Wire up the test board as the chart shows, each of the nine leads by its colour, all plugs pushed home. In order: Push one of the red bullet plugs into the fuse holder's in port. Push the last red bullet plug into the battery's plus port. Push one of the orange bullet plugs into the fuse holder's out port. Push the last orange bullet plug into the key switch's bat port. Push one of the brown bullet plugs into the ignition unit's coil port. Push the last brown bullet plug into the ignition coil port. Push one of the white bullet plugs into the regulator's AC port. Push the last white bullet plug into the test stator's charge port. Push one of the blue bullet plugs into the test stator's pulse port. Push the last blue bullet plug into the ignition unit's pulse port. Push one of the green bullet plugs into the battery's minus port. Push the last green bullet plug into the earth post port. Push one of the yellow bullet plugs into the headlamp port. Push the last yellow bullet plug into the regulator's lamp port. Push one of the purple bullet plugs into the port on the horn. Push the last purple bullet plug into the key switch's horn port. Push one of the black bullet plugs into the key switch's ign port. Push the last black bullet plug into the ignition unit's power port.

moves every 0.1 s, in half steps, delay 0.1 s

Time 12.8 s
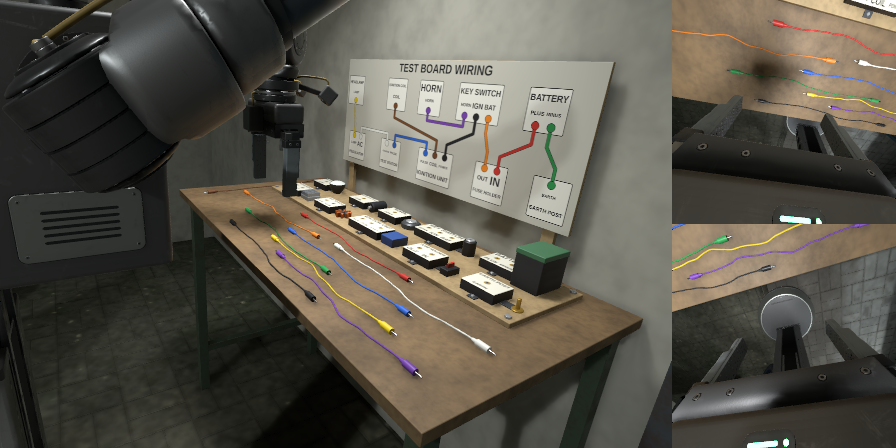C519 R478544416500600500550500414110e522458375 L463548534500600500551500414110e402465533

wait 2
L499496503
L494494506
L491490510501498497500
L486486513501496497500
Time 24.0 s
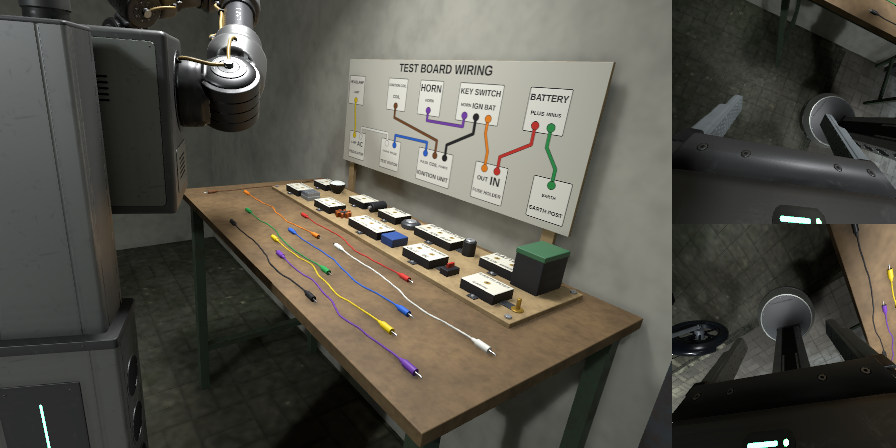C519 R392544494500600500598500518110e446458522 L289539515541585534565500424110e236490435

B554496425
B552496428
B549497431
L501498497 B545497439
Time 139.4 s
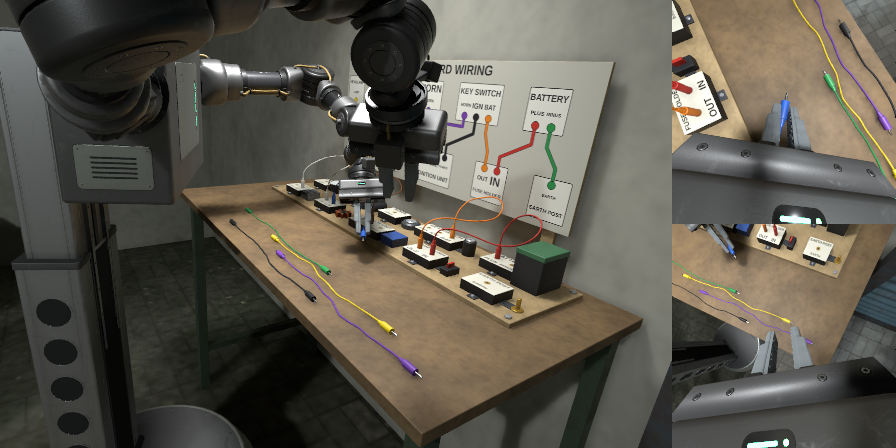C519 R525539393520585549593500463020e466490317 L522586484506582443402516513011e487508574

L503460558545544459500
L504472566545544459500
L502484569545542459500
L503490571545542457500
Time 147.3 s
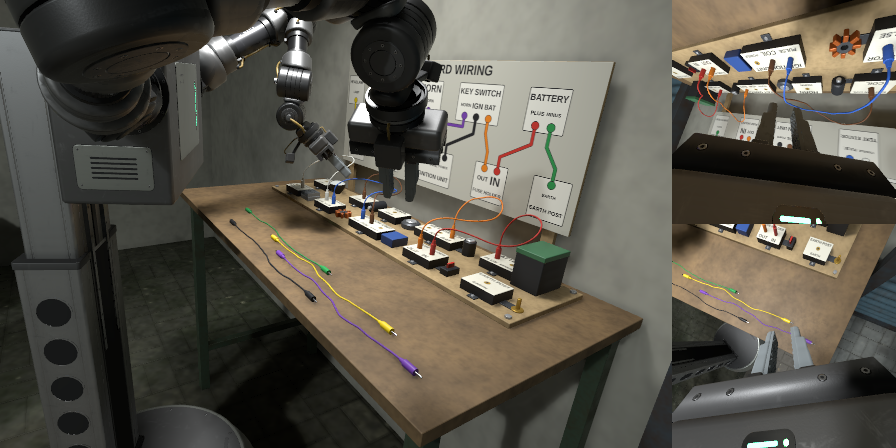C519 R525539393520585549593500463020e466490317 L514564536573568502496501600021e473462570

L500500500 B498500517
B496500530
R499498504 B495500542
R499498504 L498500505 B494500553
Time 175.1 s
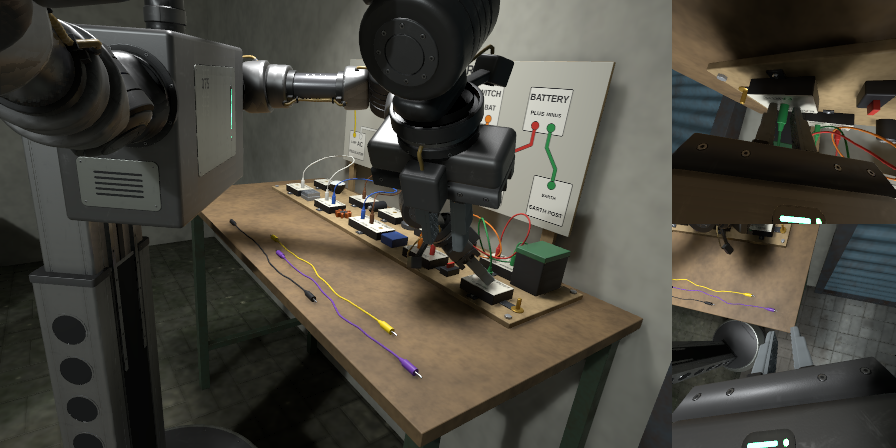C519 R530539350529585544584500446020e457490287 L584593444574567502496501600020e531506490

L479478501
L464456500
L455428498
L455406498e488424496
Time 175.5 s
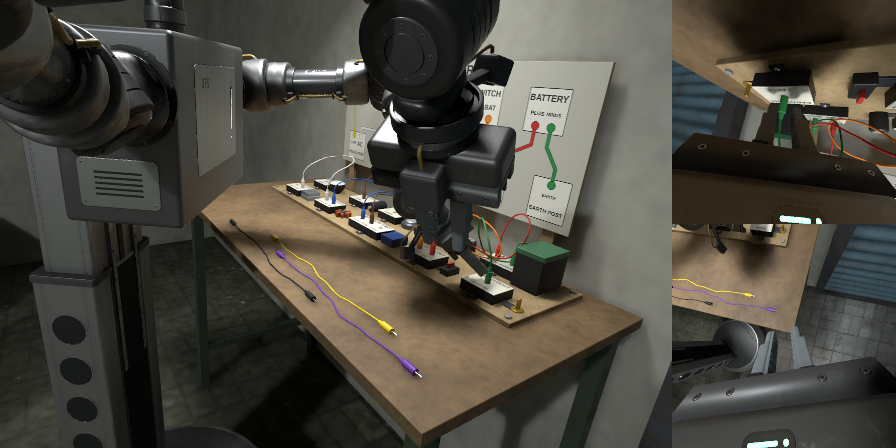C519 R530539350529585544584500446020e457490287 L579587444574568502496501600020e531502491

L464392500e477396487
L472392499e465380484
L478408499e462394488
L485426499e469424496
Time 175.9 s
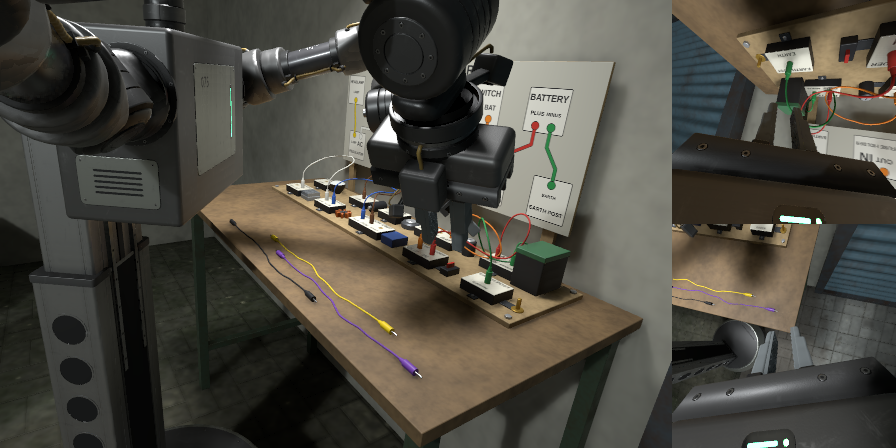C519 R530539350529585544584500446020e457489287 L571565444574567501497502600020e526482489

L492458501
hold
hold
hold
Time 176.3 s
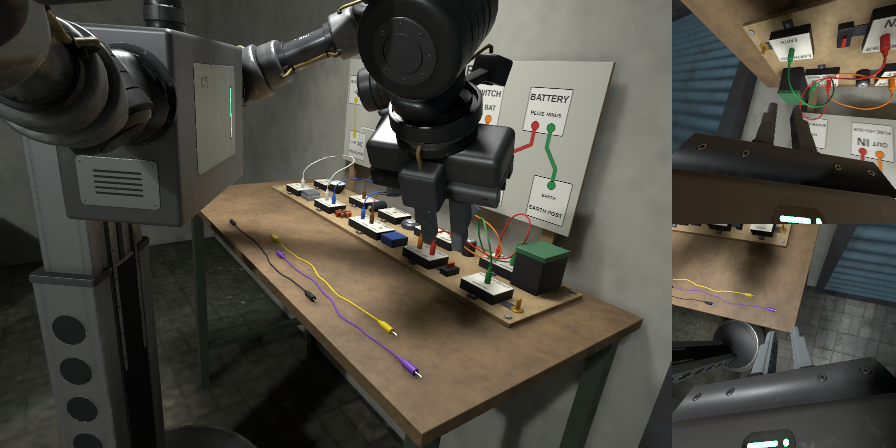C519 R530539350529585544584500446020e457489287 L570558444574568502496501600020e522472489

hold
B500500508
B500500521
L501500504 B500500536
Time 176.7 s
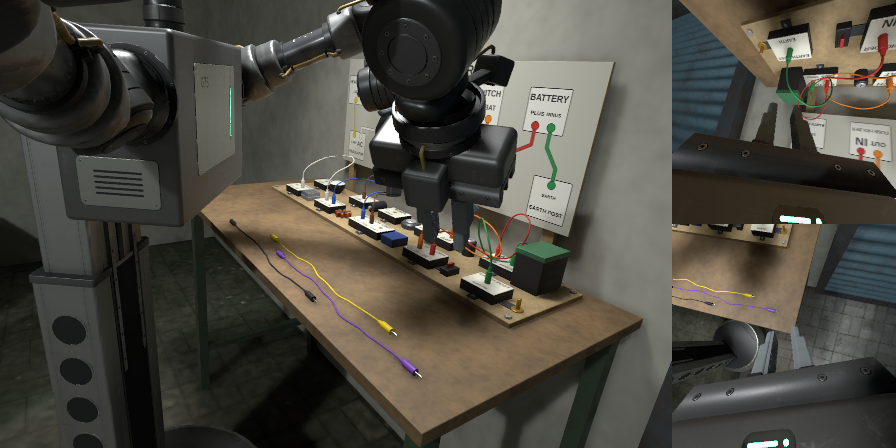C519 R531539351528585545585500447020e458489288 L570558446574568503495501600020e522472489

R504500507 B500500549
B500500560
R501498504 L499500504 B500500567
B500500571
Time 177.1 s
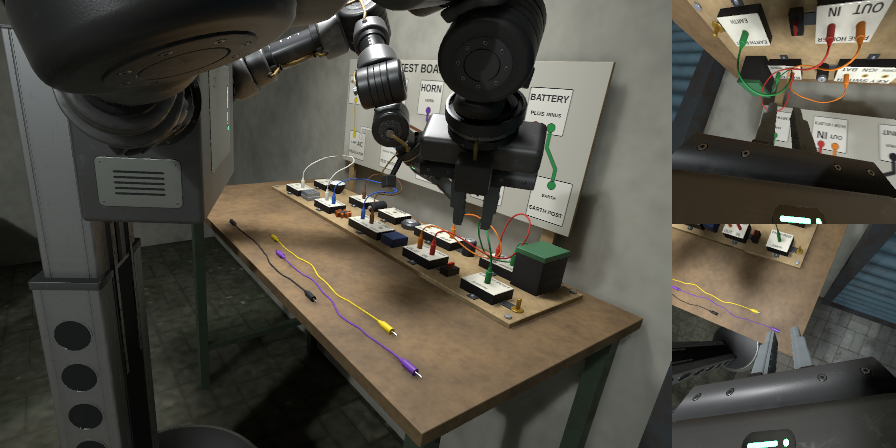C519 R545539371521585549592500461020e479489295 L567558470572568515479501598020e514472504

B500500570
B500500568
B500500564
B500500553
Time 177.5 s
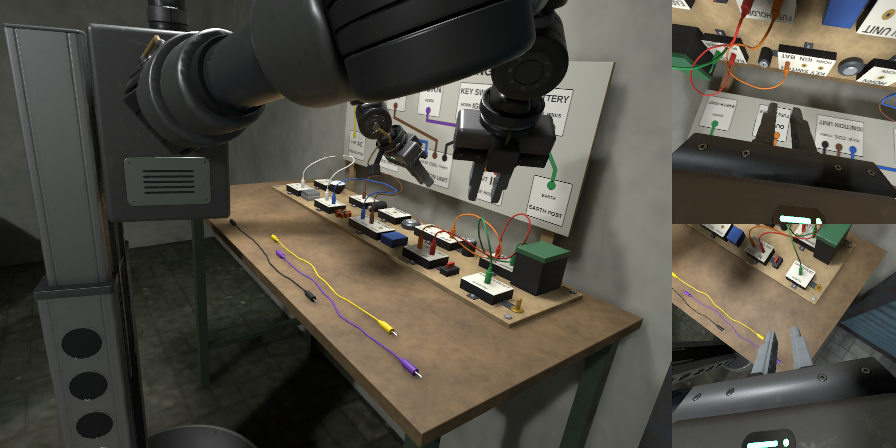C519 R557539400510585552598500481020e509489312 L558558502568568529459501591020e499472523

B500500541
B500500527
R498500494 L501498496 B500500513
R498500494 L502500495
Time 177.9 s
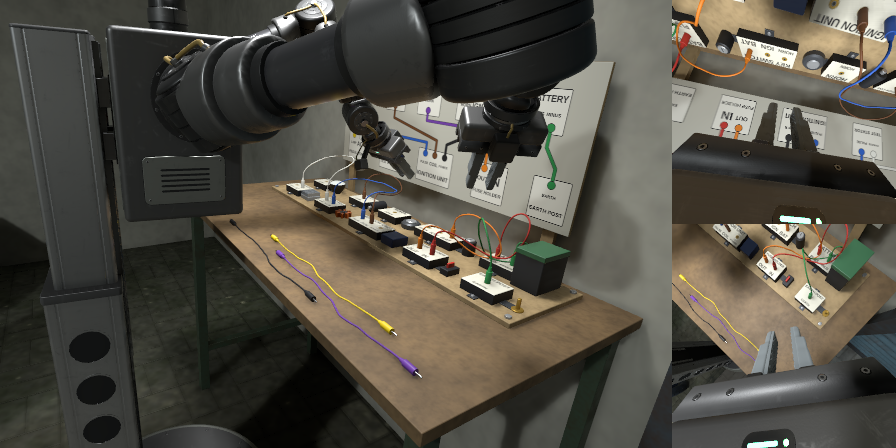C519 R560539416504585553600500492020e526489325 L550558517564568537449501586020e488472533

hold
L499500498
hold
hold
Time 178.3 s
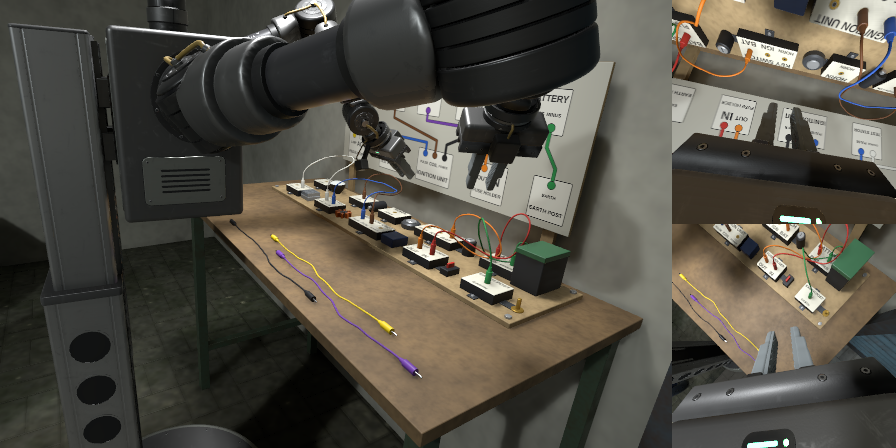C519 R560539415504585553600500492020e526489325 L551558516564568537449501586020e487472533

L492504469494496502500e506494468
L485508431487490505500e508484436
L480512397471478508500e510490429
L474512380455468511500e510504448
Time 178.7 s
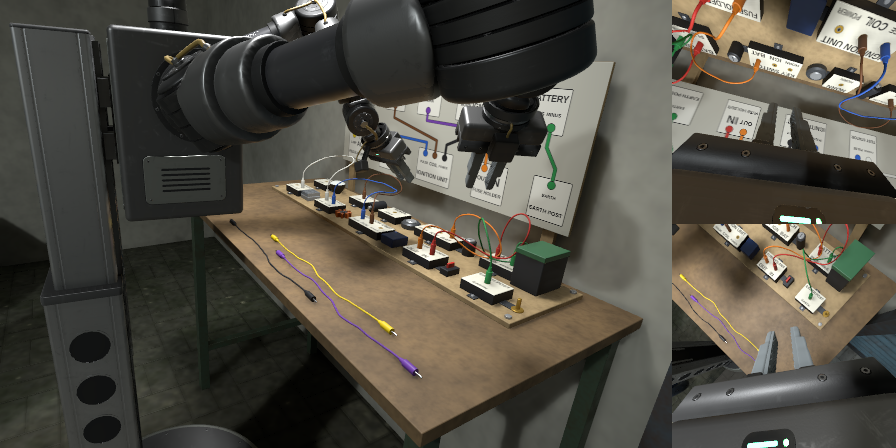C519 R560539415504585553600500492020e526489325 L549559507561571535445506583020e488471527

L473514376444460515500e512514466
L472516381442458516500
L474516382440458516500
L473514378440460516500
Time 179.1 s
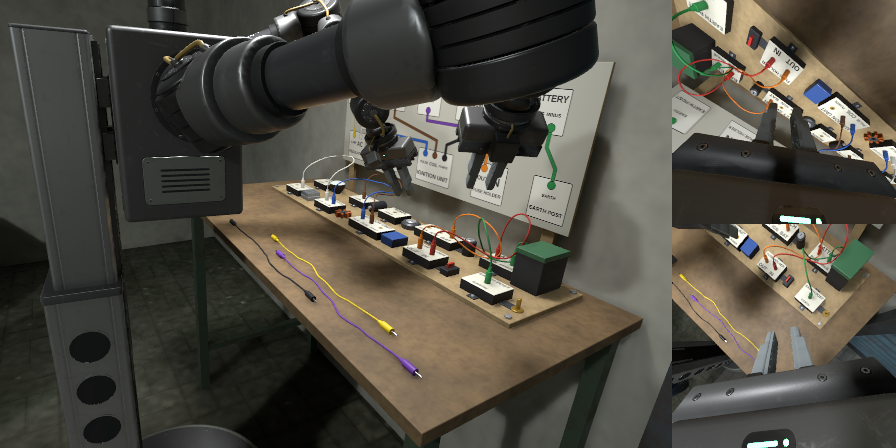C519 R560539415504585553600500492020e526489325 L543562481545587518422528556020e491473518

L473514376440460516500
L473514378440460516500
L473516378440458516500
L473516378440458516500
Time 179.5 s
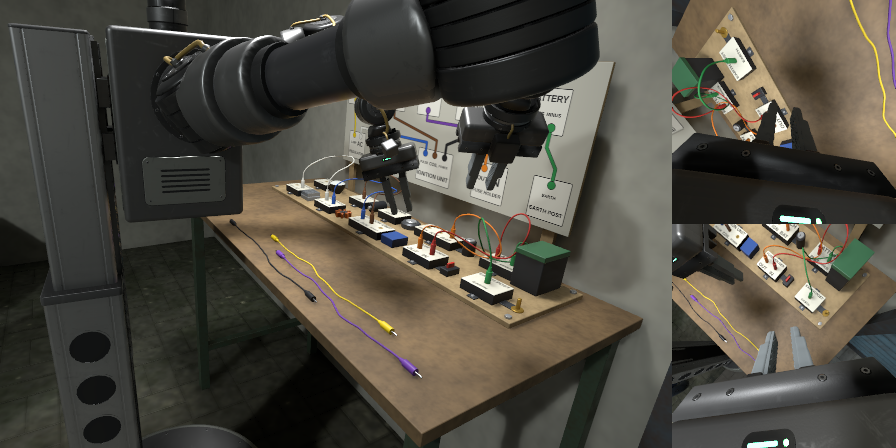C519 R560539415504585553600500492020e526489325 L539565458535594494409535521020e495483517

L473514378442458516500
L473516378440458516500
L474524380439460514500
L476538386441460514500
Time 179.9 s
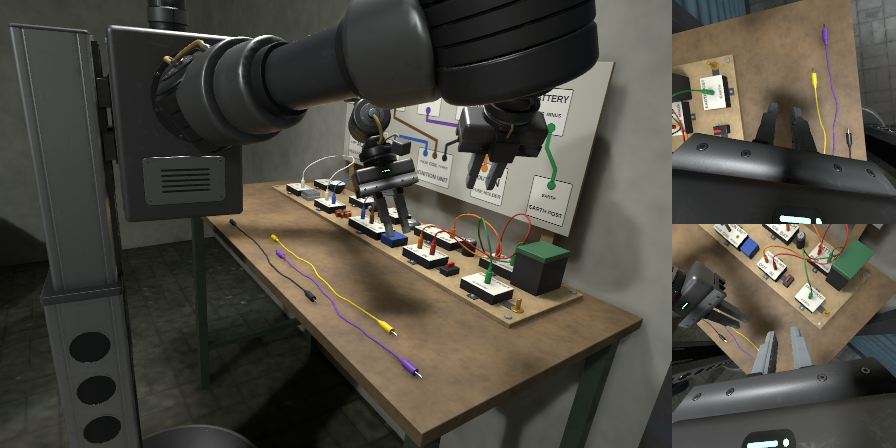C519 R560539415504585553600500492020e526489325 L533569429531587461406521474020e498498516

L478560404449464513500
L483580425461472509500
L488580453476484504500
L494566477
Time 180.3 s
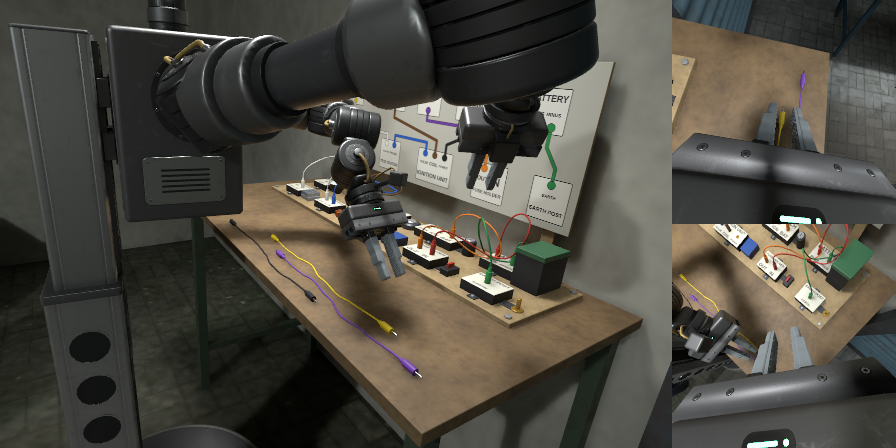C519 R560539415504585553600500492020e526489325 L529582410536573442414501448020e499524513

L497544492497500499500
L497526499e496516501
L499514503e499504503
L499508503
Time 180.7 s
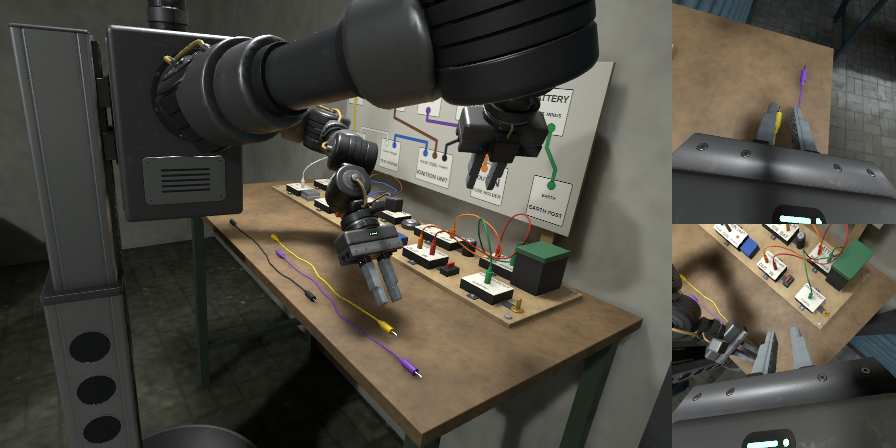C519 R560539415504585553600500492020e526489325 L529590408536572441415500447020e497533512

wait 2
L500500500
hold
L500502500
L499520503
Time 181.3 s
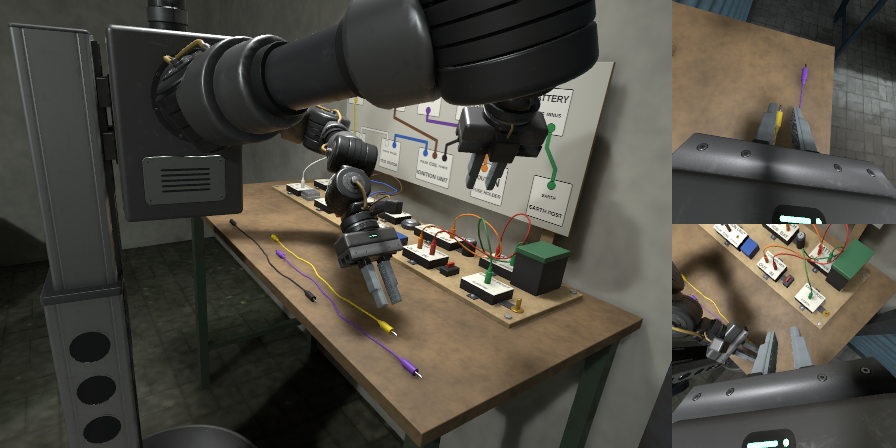C519 R560539415504585553600500492020e526489325 L529591408536572441415500448020e497534512

L499538504
L500542506500498500500
L501536504
L501528502
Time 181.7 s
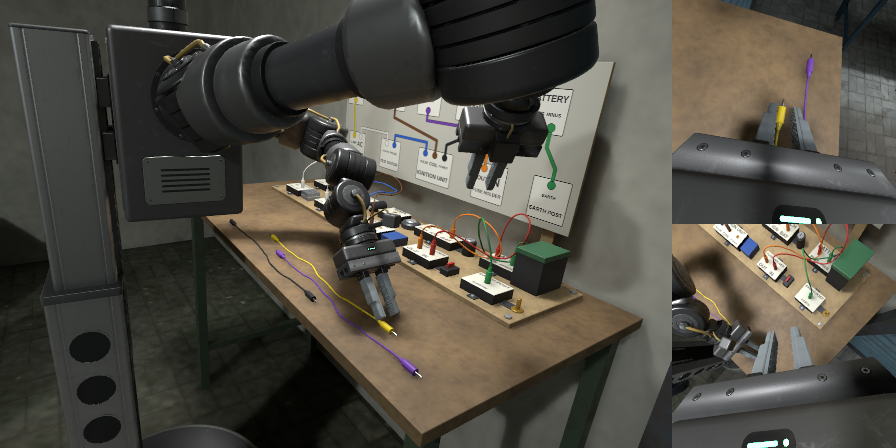C519 R560539415504585553600500492020e526489325 L529598409537572441415500447020e496538512

L498522501
L501514502
hold
L500502500
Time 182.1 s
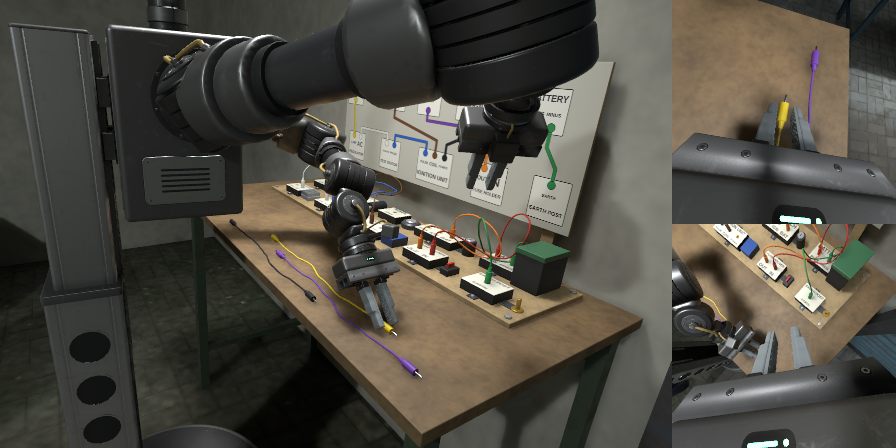C519 R560539415504585553600500492020e526489325 L529602409537572441415500447020e495542512

hold
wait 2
L498500501500500500480
hold
hold
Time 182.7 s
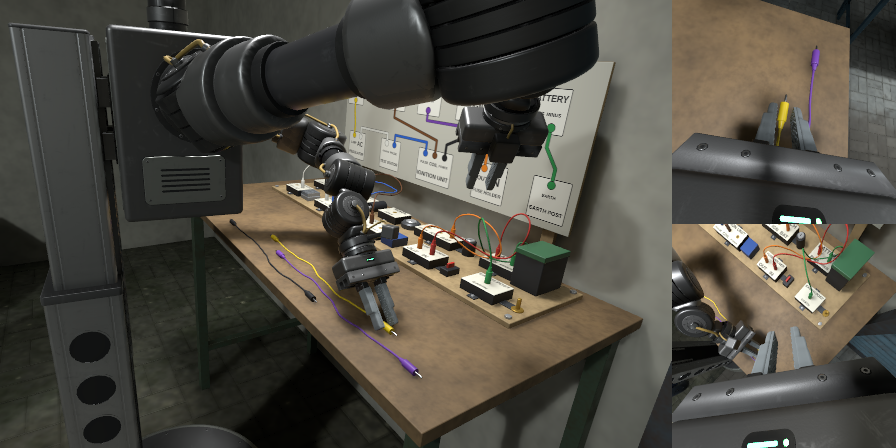C519 R560539415504585553600500492020e526489325 L529603409537572441415500447020e495542512

hold
hold
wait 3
L501468502e509472501
L499434504e516448503
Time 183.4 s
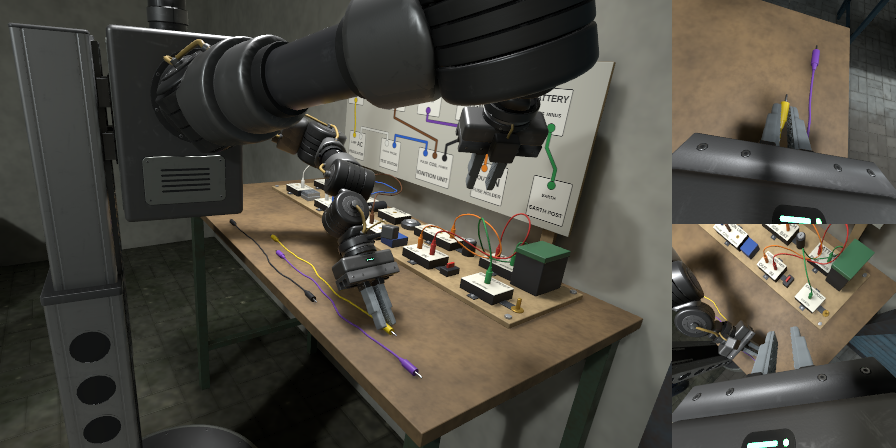C519 R560539415504585553600500492020e526489325 L529603409537572441415500447010e495542512

L497408522504502501500
L495400546509504501500
L490420584515506501500
L488450612520508504500e502424573
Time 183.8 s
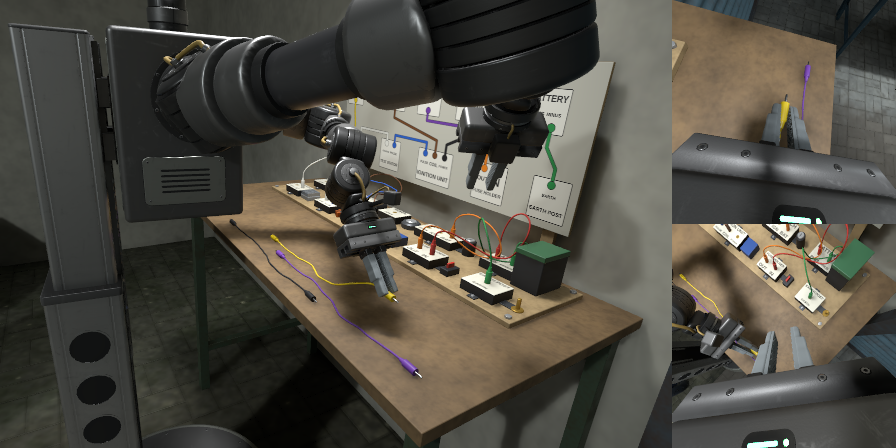C519 R560539415504585553600500492020e526489325 L528586414536574443415501448010e498529516

L485476630525510506500e495428578
L485490634529512505500
L485496636531512504500
L483496637532512506500
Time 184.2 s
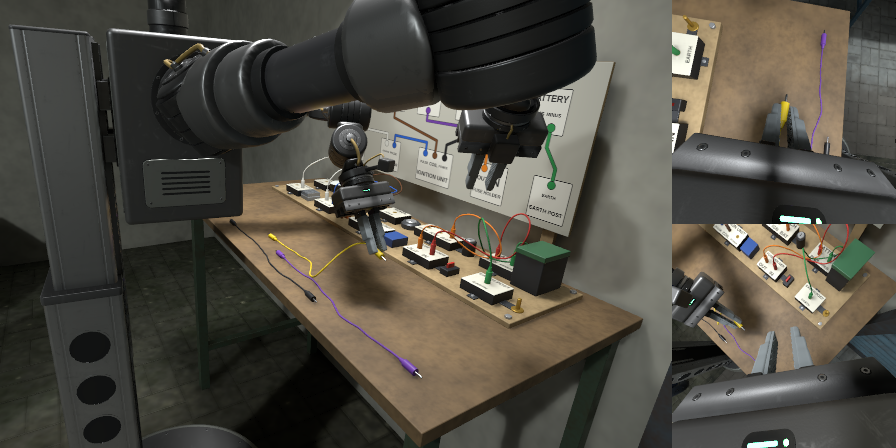C519 R560539415504585553600500492020e526490325 L525579439531583454411507454010e497515532

L484498639530512507500
L485498641530510507500e471450569
L484498639532510506500e470448561
L483498637531512504500e468456555
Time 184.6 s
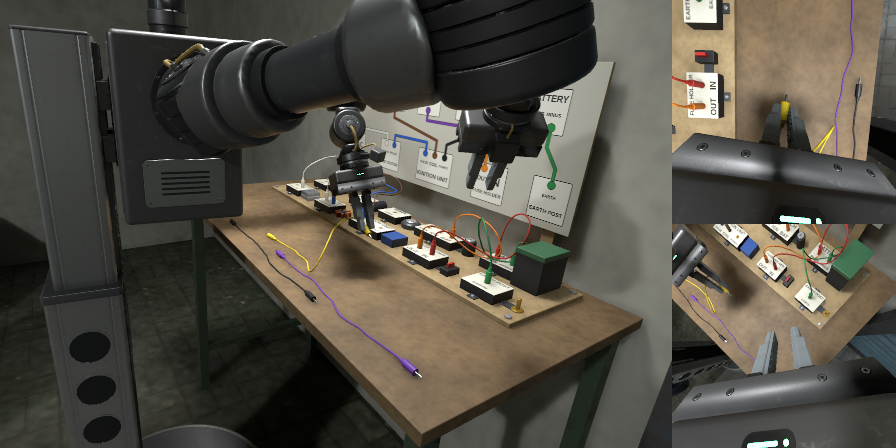C519 R560539415504585553600500492020e526490325 L522578464525591468408512463010e491505547

L483500637532512506500e464446555
L485496641532512506500e460436550
L484496639529512505500e459436540
L484496639529512505500e458442538
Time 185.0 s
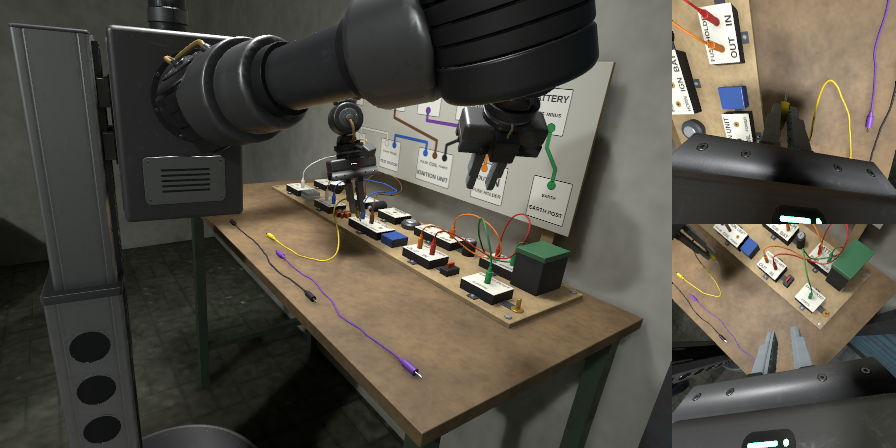C519 R560539415504585553600500492020e526489325 L518577496519597489405516475010e483494558

L483496635529510505500e461456534
L483496637531510504500e463456527
L483498637531510504500e463458523
L486496638532512506500e464468525
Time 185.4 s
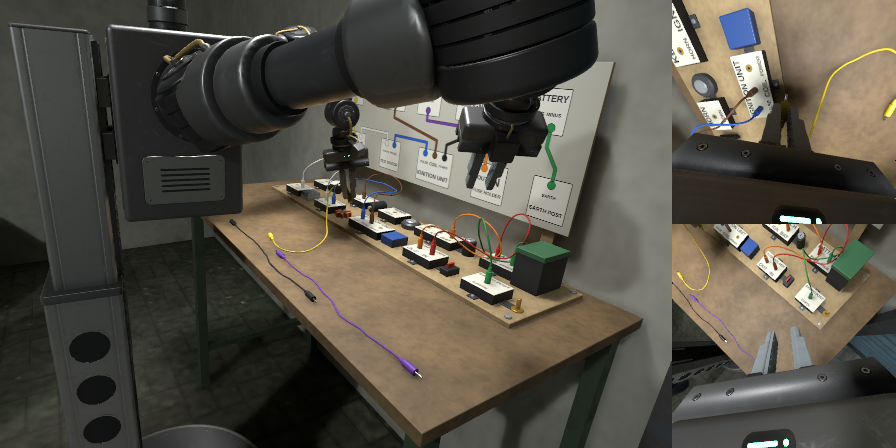C519 R560539415504585553600500492020e526489325 L514577525516598508402517486010e474483566

L485496636529510505500e465484529
L484496639531510504500
L483496637531512504500
L485496634531512504500
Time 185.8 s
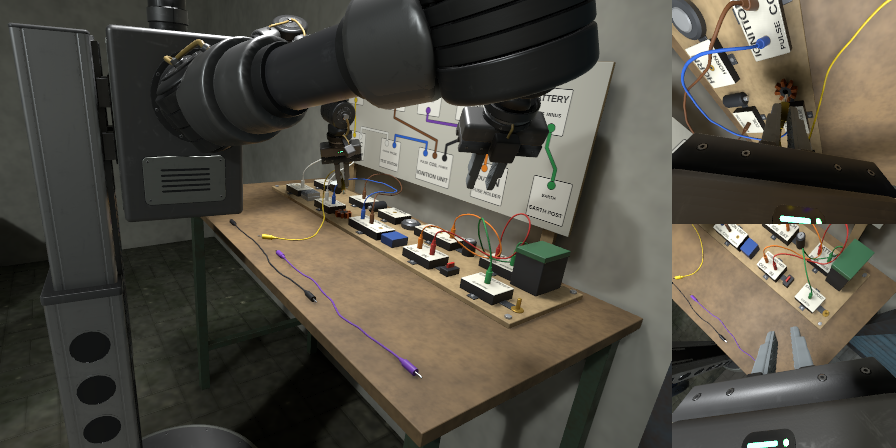C519 R560539415504585553600500492020e526489325 L511576554514595528401515498010e466479572

L485496636531510504500
L485496636530510502500e464504531
L485496636530512502500
L485496634529512505500
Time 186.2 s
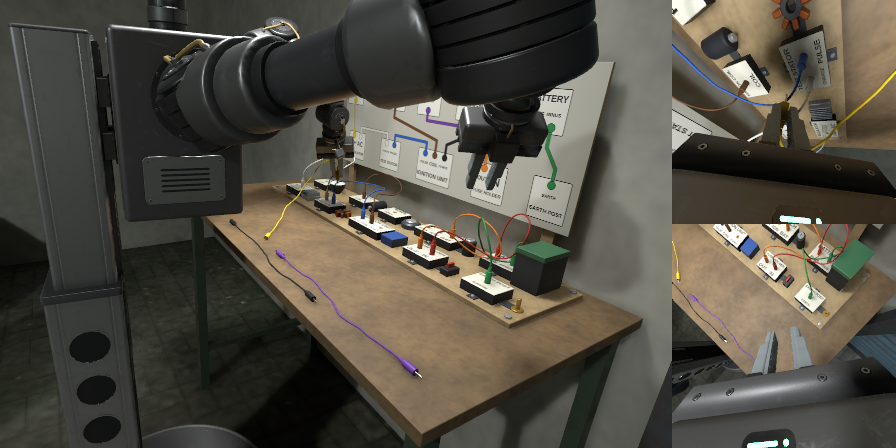C519 R560539415504585553600500492020e526489325 L507575579513589544401511507010e459480580

L485498634529510505500
L485498636530510502500e456530538
L487496635526510502500e444544547
L488498631522508501500e433556550
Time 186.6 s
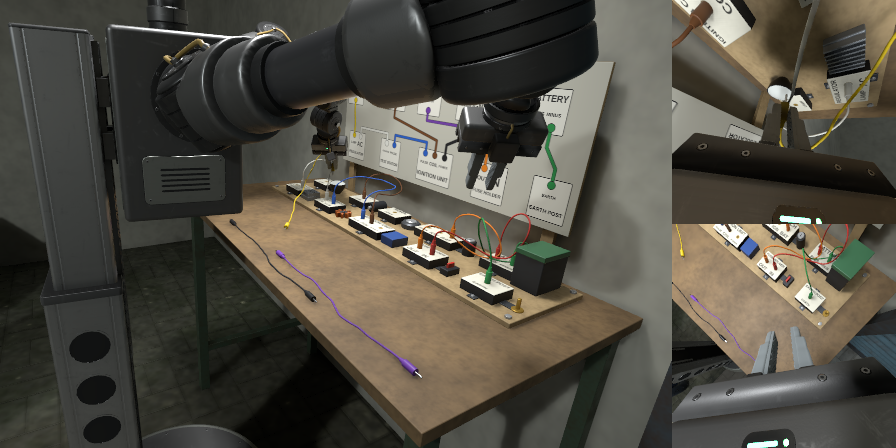C519 R560539415504585553600500492020e526489325 L503574611515577562402504518010e450484587

L487510623515506501500e432572549
L488524608e440574540
L492538570504502499500e460566526
L496544533
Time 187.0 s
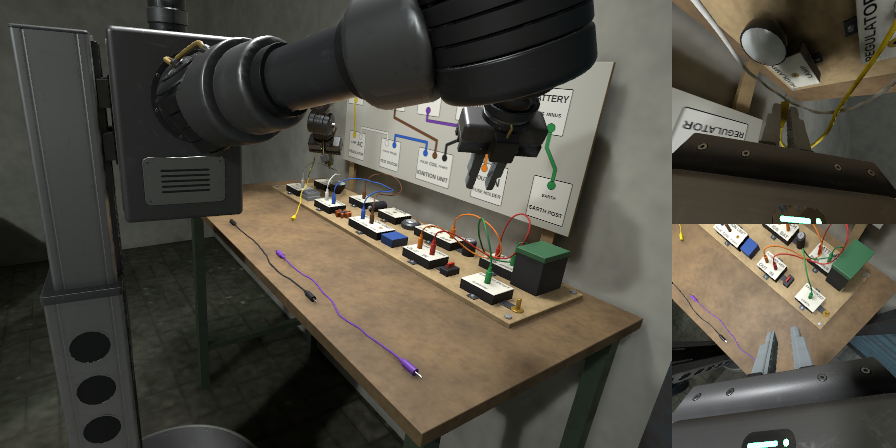C519 R560539415504585553600500492020e526490325 L500576634516570569403500522010e437497596

L501538508
L502524499
L501514497
L500508500
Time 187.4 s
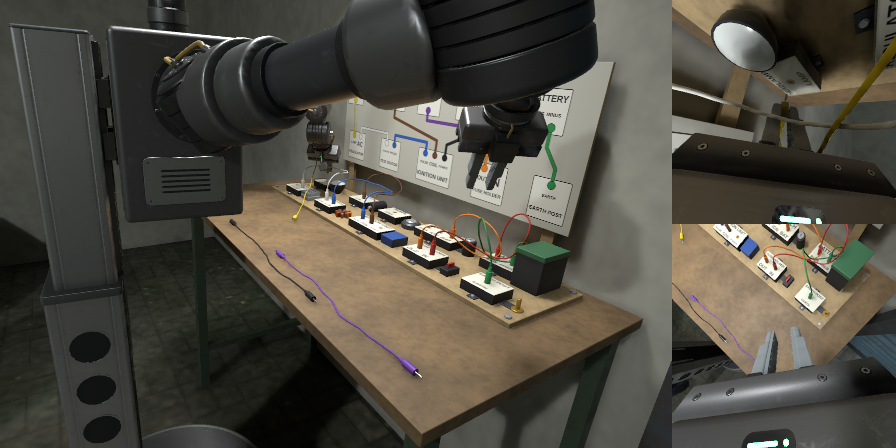C519 R560539415504585553600500492020e526490325 L499584641516569570403500523010e435504598

hold
hold
hold
hold
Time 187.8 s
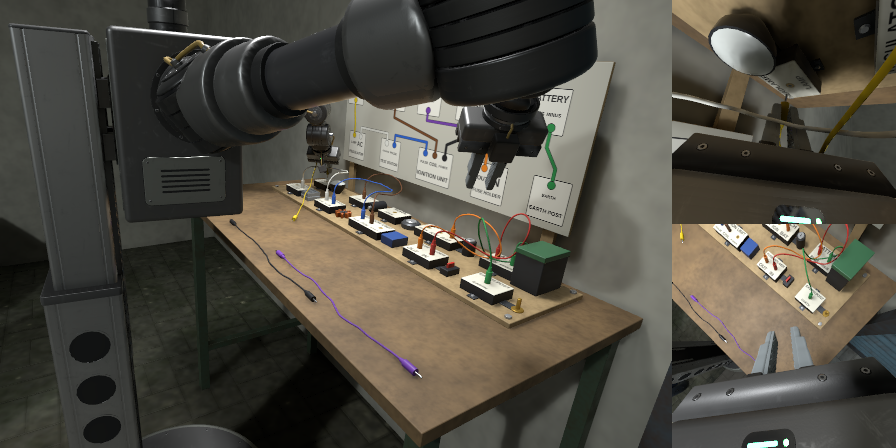C519 R560539415504585553600500492020e526490325 L499585641517569570403500523010e435505598

hold
L498506501
L497512503503500501500
L497514503
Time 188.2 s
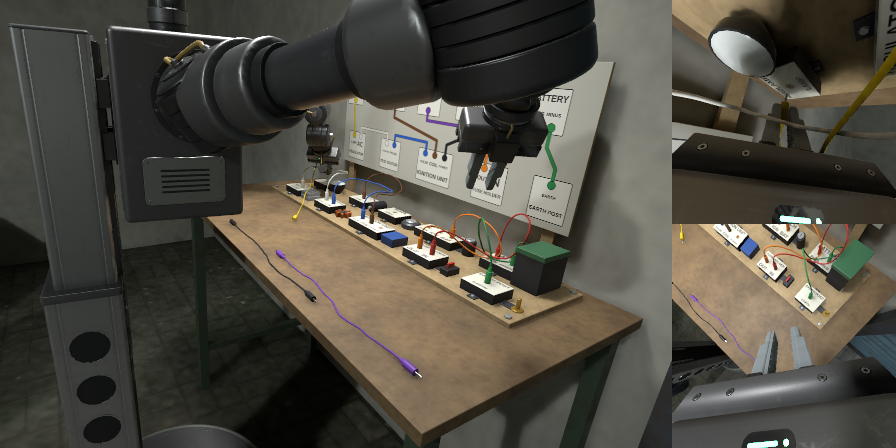C519 R560539415504585553600500492020e526490325 L499586641517569570403500523010e435505598

L500510500
L500510500
L500514500
L500520500
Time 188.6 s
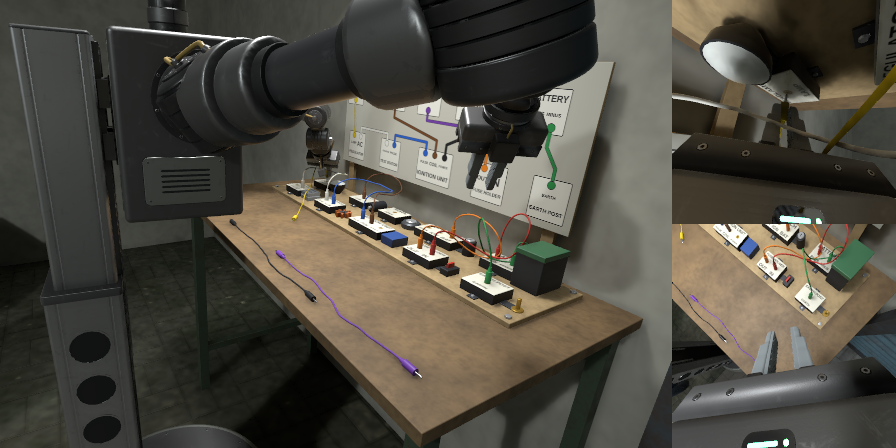C519 R560539415504585553600500492020e526489325 L499588641516569571403499523010e436506598

L500522500
L500528500
L500528500
L500526500
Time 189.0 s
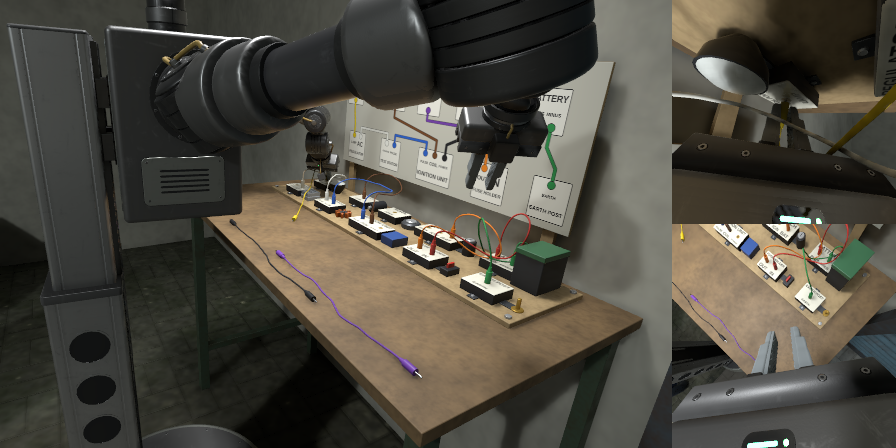C519 R560539415504585553600500492020e526489325 L499591641516568572403499523010e436509597

hold
L500512500
L500506500
hold
